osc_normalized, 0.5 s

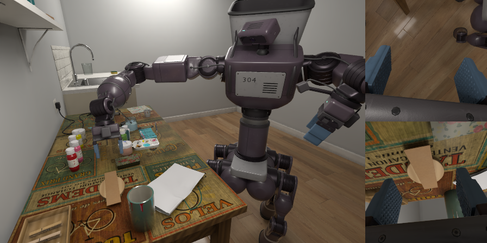R 659 -486 88, 29 30 -91, -70 71 1, 72. L 548 165 224, -9 -41 -91, -97 23 0, 84. Camera 1144 13 450, -86 -36 -35, -38 93 -2

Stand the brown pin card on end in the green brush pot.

[0.154, 0.095, -0.175, 0.000, 0.000, 0.000, -0.32, -0.002, 0.002, 0.001, 0.000, 0.000, 0.000, -0.78]
